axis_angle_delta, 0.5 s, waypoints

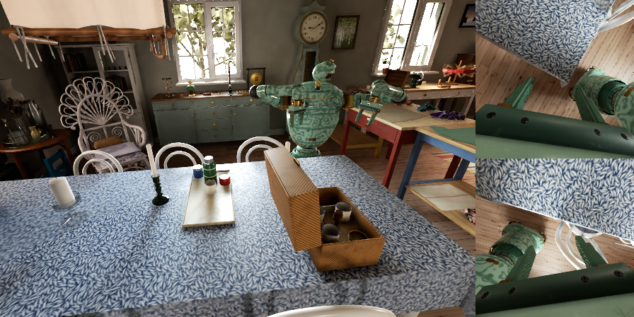R 471 -188 235, 6 3 -100, 65 -76 1, 74. L 501 204 255, 16 -30 -94, -88 -47 0, 76. Base. Camera 1882 -434 683, -89 -9 -44, -8 100 -3

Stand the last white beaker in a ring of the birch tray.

right position: -0.1 0.0 0.0; rotation: 0.77 -0.62 0.14 0.1
left position: -0.1 0.0 0.0
base: 0.6 -7.9 1.2
